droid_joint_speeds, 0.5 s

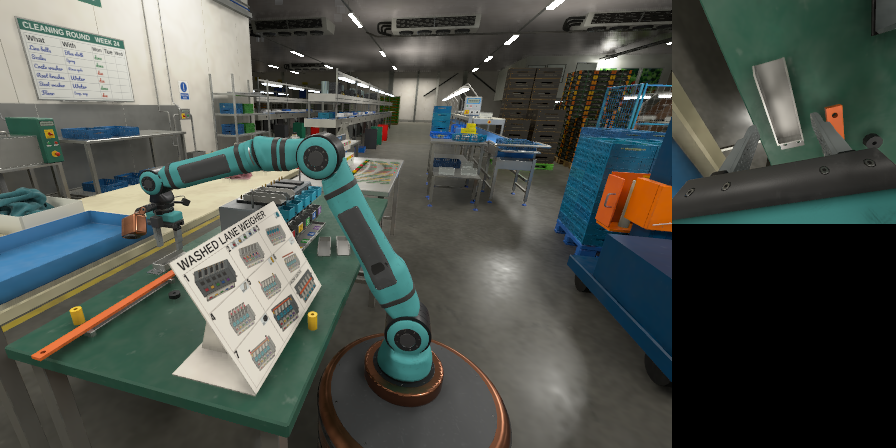R joints -65 24 82 0 74 -84, 414 748 71, 0 0 -100, -52 -86 0, 72. Base. Camera -708 437 531, 91 -23 -34, -24 -97 2

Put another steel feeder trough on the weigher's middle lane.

[0.00, 0.01, 0.01, 0.00, -0.02, 0.00, 0.35, 0.000, 0.000, 0.000]
